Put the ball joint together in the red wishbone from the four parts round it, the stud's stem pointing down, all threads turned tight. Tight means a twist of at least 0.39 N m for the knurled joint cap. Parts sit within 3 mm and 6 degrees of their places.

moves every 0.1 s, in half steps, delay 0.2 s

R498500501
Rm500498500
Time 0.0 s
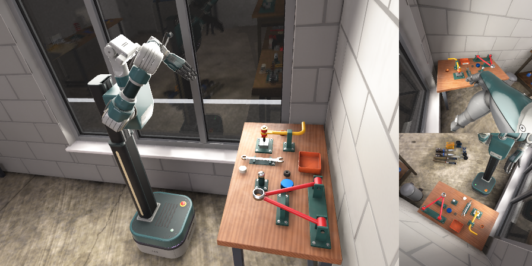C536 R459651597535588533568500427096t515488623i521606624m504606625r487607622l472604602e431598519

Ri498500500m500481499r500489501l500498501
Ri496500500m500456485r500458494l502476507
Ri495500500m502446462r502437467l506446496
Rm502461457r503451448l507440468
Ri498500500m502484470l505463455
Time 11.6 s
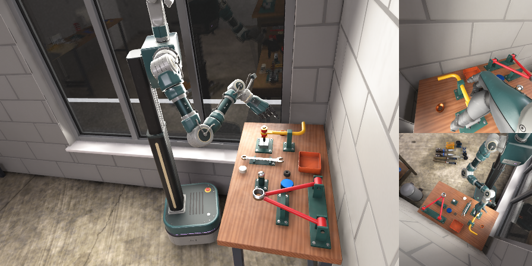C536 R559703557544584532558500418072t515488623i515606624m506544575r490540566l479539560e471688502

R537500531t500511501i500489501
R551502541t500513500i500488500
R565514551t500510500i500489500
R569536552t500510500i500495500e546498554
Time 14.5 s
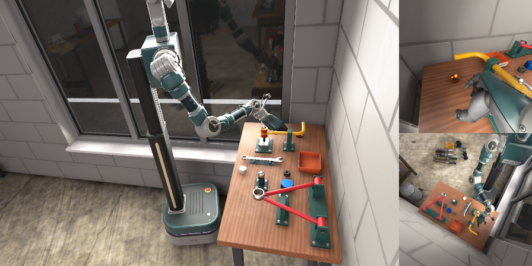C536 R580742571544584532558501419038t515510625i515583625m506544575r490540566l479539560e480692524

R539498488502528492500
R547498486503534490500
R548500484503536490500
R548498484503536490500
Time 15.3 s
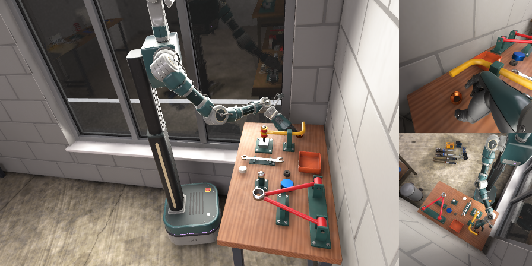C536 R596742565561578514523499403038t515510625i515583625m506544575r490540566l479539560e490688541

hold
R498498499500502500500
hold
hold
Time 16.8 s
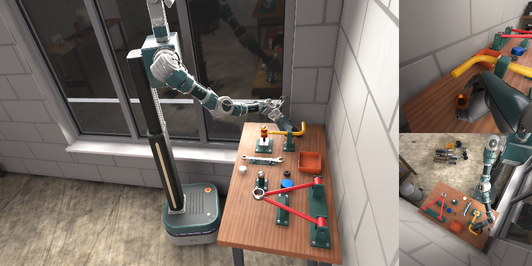C536 R602748565564576510516500401032t515514625i515579626m506544575r490540566l479539560e500679551

Rt500504500i500495500e508490510
Rt500505500i500495500
Ri500495500
Rt499505500i499495500
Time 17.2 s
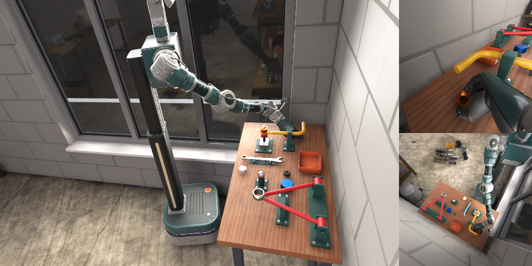C536 R603750565564576510516500401025t516518625i515573626m506544575r490540566l479539560e501677553

Rt499501500i499494500
Rt500506499i501495499m500500499l500500499
Rt501511497i502490497m500500497r500500497l500500498
Rt501514497i502489497l500500497
Rt500508498i501493498m500500497r500500497
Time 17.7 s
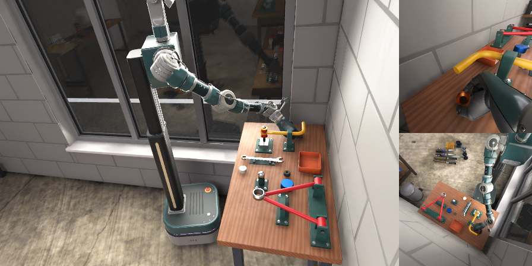C536 R603750565564576510516500401021t516520625i515569626m506544574r490540566l479539559e501677553

Rm500500497r500500497l501500497
Ri500493498m500500497r500500497
Rm500500497r500500497l500501498
Rm500500497r500501497l500500498
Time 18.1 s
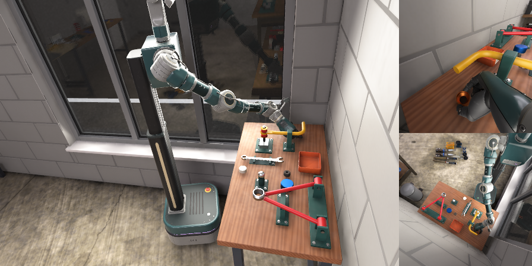C536 R603750565564576510516500401020t515521624i516569625m506544570r490540562l479539556e501677553

hold
R496496501m500500497l500501498
hold
Rm500501498r499501499
R496498501
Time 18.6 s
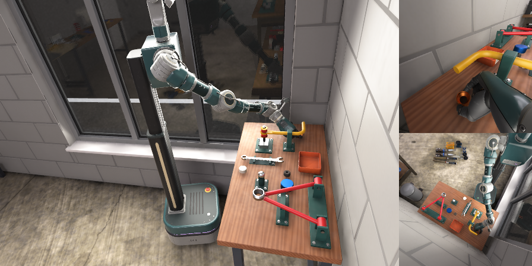C536 R603750565564576510516500401020t515521624i515569625m506544566r490540558l479540553e501677553

hold
Rr500502499l500501499
R496492499
R492480500
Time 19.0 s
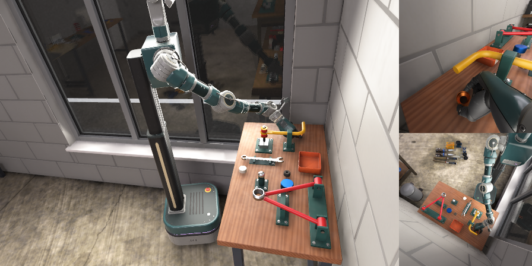C536 R602750565564576510516500401021t515521624i515569625m506545564r490541557l478541552e501677553

R482462497
R470442496e475528429
R459422491t501509499i502491498m500500499e472526418
R449406488t501511498i502489497e470522418
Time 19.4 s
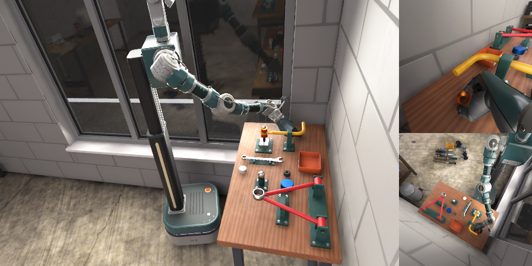C536 R601745564564576510516500401021t515521624i515569625m506545564r490543557l478542551e497682543

R443398481t501513498i502487497r500500499e467518421
R438396475t501515497i502486497e470512426
R438404461500502500500t501517496i502485496e470506426
R437422442i502483495e467504421
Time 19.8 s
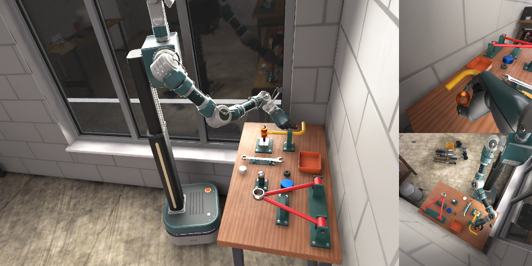C536 R592729562564576510516500401020t515521624i515568625m506545563r490543556l478542551e492685530

R438446421t502517496e459500412
R443474404500502500500e448496407
R448490393e442490406
R449498389e438484407
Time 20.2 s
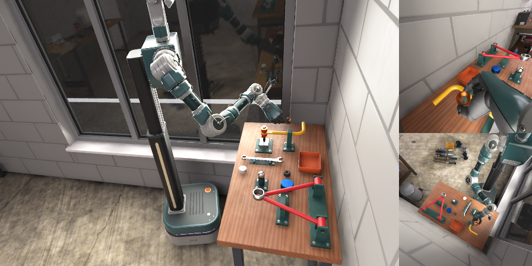C536 R580714551564577510515500401020t515522624i515568625m506545563r490543556l478542551e485686514

R448498391498502499500e436476408
R448500391e433468412
R448500391500502500500e432460413
R448498391500502500500e430450415
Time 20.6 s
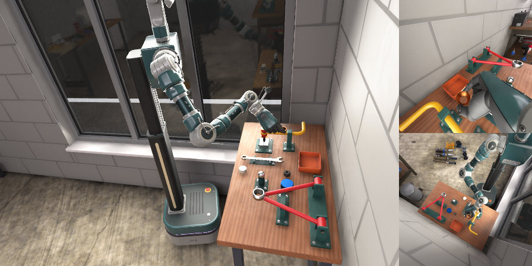C536 R568713526564576509514500401020t515522624i515568625m506545563r490543556l478542551e469681491

R444496394500502500500e429440417
R436498398e428430421
R429500402500502500500e427420425
R424500403e432406430
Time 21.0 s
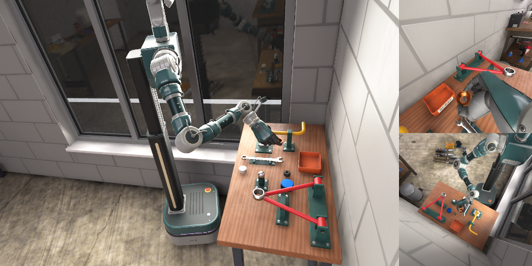C536 R558713504564576508513500401020t515522624i515568625m506545563r490543556l478542551e455670474

R424500403500502500500e439392434
R426500404500502500500t501511498i501489497e454376440
R436500415499502502500t501507499i501493499
R452498440
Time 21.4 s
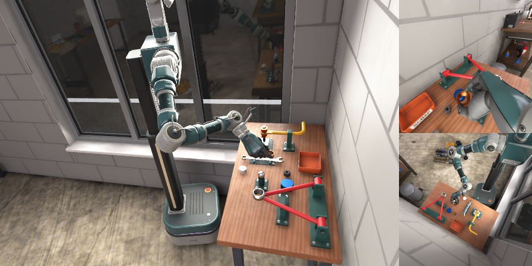C536 R545713486564576508512500401020t515522624i515568625m506545563r490543556l478542551e445656464

R467500460
R473500470500502500500
R474500466
R474500466e500454494
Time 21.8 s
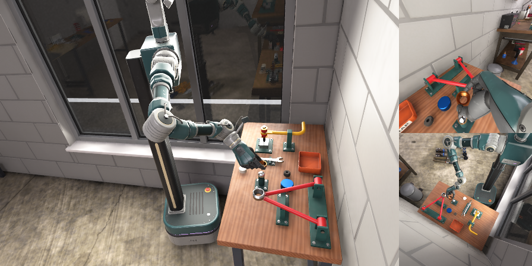C536 R535713472564577508512500401020t515521624i515569625m506545563r490543556l478542551e442633456

R476502473e493470496
R479502480e484488498
R482500483e482496499
R482500481e477498500
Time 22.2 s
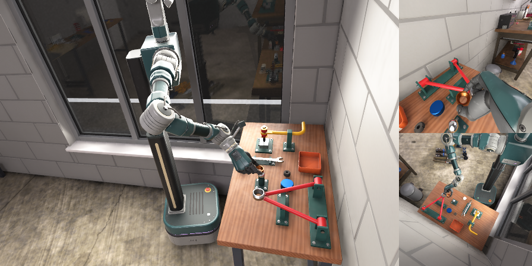C536 R531714466564577507511500401021t515521624i515569625m506545563r490543556l478542551e441627456

R482500481e473502501
R482500481t501509499i501490498e466510503
R482500481t501511498i501489497e459518506
R484498481t501513498i502487497e455518507
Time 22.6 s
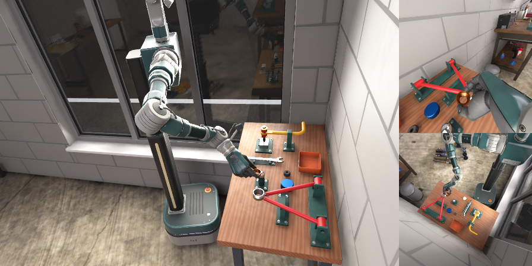C536 R528714462564577507511500401021t515521624i515569625m506545563r490543556l478542551e437626455

R482500481t501515497i502486496e456522509
R479502478498502499500t501517496i502484495e451526512
R467506460e428536520
R458510447e418540528
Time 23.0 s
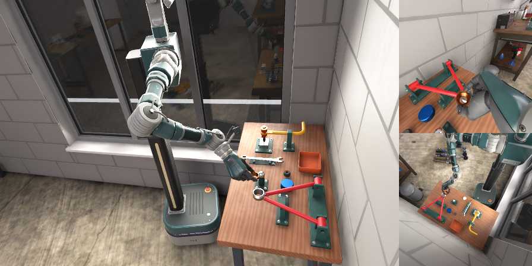C536 R524714457564577507511500401020t515521624i515568625m506545563r490543556l478542551e429630457

R461514452e433534526
R476512473e462524517
R492508492e485514508
hold
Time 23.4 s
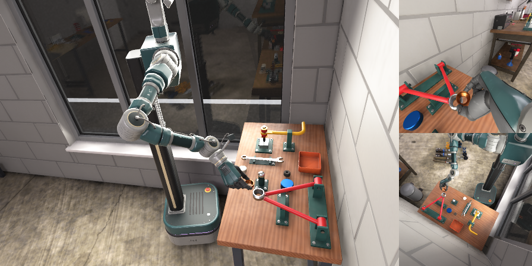C536 R517717448564577506510500400020t515522624i515568625m506545563r490543556l478542551e414638462

hold
hold
hold
hold
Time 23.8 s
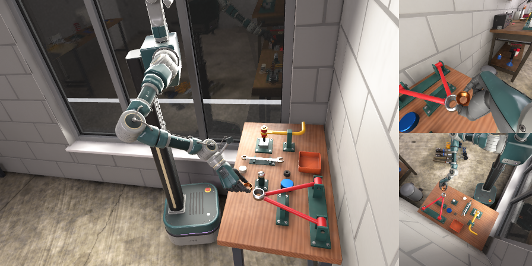C536 R516718447564577506510499400020t515522624i515568625m506545563r490543556l478542551e413638462

hold
R503500503
hold
hold
hold
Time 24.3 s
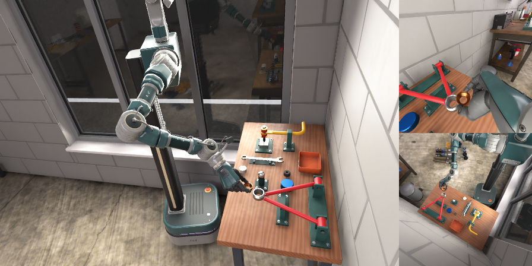C536 R517718447564577506510499400020t515522624i515568625m506545563r490543556l478542551e414639462

hold
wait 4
R508500502
R518502503e513514499
R536508505e522532502
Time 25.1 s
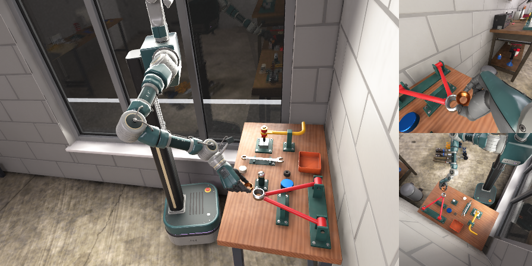C536 R517718447564577506510499400020t515522624i515568625m506545563r490543556l478542551e414639462

R544516506e526544505
R544524506e527552509
R532528504e516556517
R515526504e506548518
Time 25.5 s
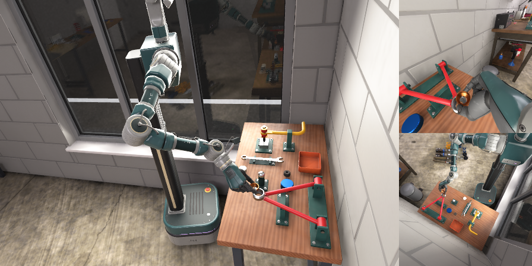C536 R525721447564577506510499400020t515522624i515568625m506545563r490543556l478542551e419646463

R505518505e498534516
R497514503t500512498i502489498e497522512
R499510502t500507499i502493499
R498506501
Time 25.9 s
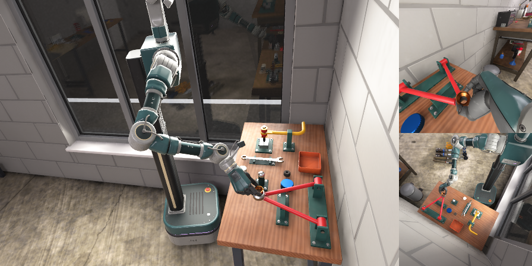C536 R527726448564577506510500400020t515522624i515568625m506545563r490543556l478542551e419654466

R499502502
hold
R499500502
hold
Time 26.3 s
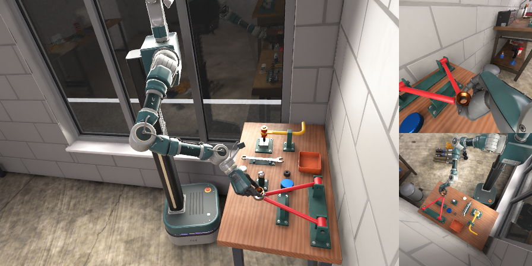C536 R528727448564577506510500400021t515521624i516569625m506545563r490543556l478542551e419655467

hold
hold
R499492502
R499488502
R499488502
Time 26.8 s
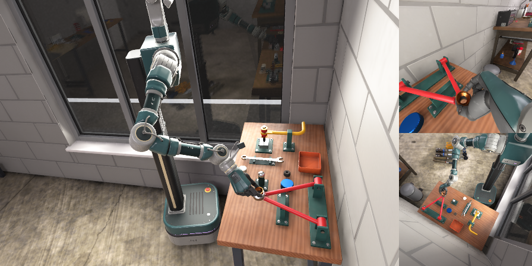C536 R527727448564577506510500400021t515521624i516569625m506545563r490543556l478542551e419655467

hold
hold
hold
hold
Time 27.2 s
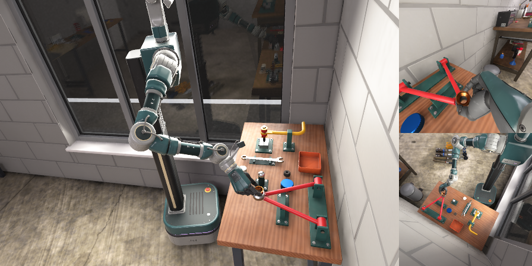C536 R527725448564577506510500400021t515521624i516569625m506545563r490543556l478542551e419654466

R498500501
R498504501t502508499i500493498m500500501r500500501
R497506503
R499506504
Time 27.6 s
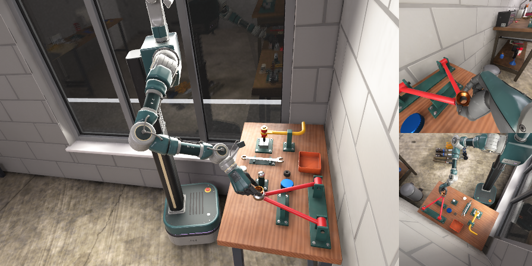C536 R527725448564577506510500400021t515521624i516569625m506545563r490543556l478542551e419654466

hold
hold
hold
Ri501491498
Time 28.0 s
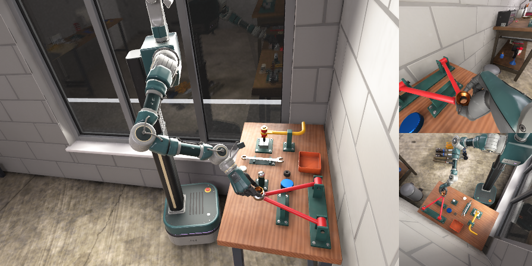C536 R527727448564577506510500400021t516521625i515569625m506545564r490543557l478542551e419656467

Rt500510498i501490498m500500499r500500499
Rt501512497i502488497
Rt500514497i502486497
Rt501515497i503485496
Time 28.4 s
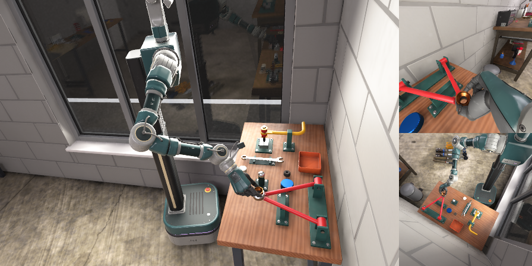C536 R527727448564577506510500400020t516521625i515569625m506545564r490543557l478542551e419656467

Rt501517496i503483495
Rt501508498i501491498
Rt501500500i499500500
Rt500499500i499501500
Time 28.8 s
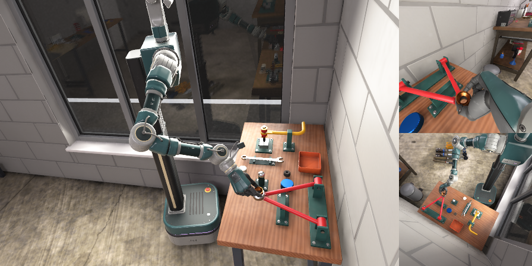C536 R527727448564577506510500400020t516522624i516569625m506545563r490543556l478542551e419655467

Rt500499500i500502500
Rt500498500i500502500
Rt500498500i500503500
Rt500494500i500508500m500499504r500499502l501498502
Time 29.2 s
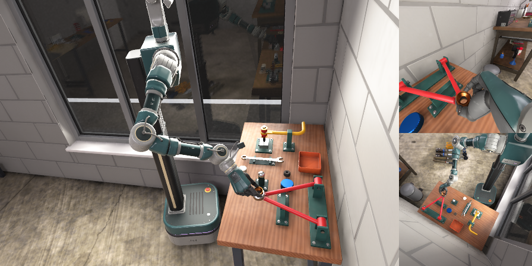C536 R527727448564577506510500400023t516520624i515571625m506545563r490543556l478542551e419655467

R498498501m500498507r500498506l501497503
Rt499497500m500498507l500498505
R499498502m500500506
Rm500501504r500500502l500499503
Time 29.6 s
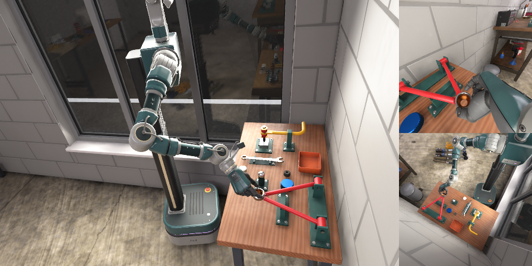C536 R527727448564577506510500400031t516515624i515578625m506544567r490541559l479540553e419655467

R499496502t500499500i500501500m500501503r500500502l501500502
R499488504r500500502l501500502
R499478510r500500502
R503472534501496498500r500500502l500500502e501480490
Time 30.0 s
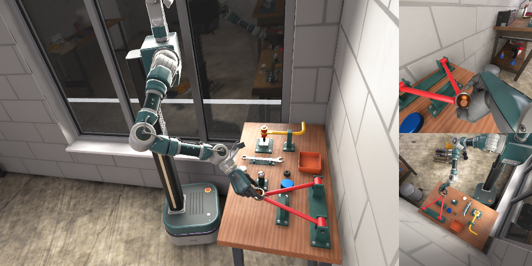C536 R527726448564577506510500400032t515514624i515579625m506544573r490541563l478538557e419655467

R509472560501490498500e502486492
R514480589501484498500e502502501
R515492606501482498500e504520509
R515506606501482498500e507532514
